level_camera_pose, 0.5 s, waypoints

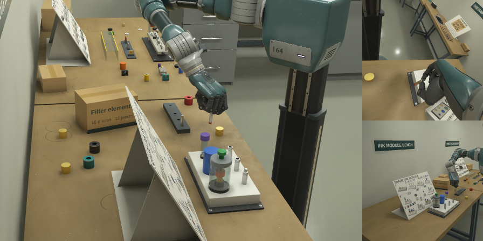R 121 668 1457, 0 100 1, 87 1 -50, 0, tips 18 36 106, 19 54 108, 7 45 62, -10 42 56, -22 42 51. Base. Camera 803, 2 43 90, 100 -5 0
R530667614500600501587501450000t500500500i500500500m500500500r500500500l500500500 B500500500

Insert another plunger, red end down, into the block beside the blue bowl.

R546669576500600500590500457000t500506498i501494496l501500500
